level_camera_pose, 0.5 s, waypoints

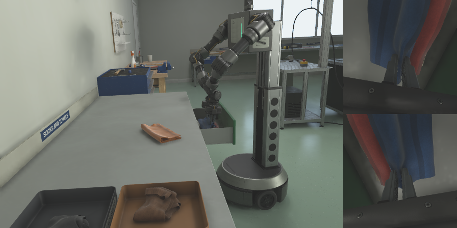R 254 637 2134, -10 100 -1, -99 -10 -3, 9. L 260 637 1966, -10 100 1, 99 10 3, 10. Base. Camera 1321, -1 27 96, 100 5 0
R564659784490600499401490497009 L565659741490600501599510503010 B500500500

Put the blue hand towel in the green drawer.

R567662784497600500400497497006 L569661741497600500600503503006
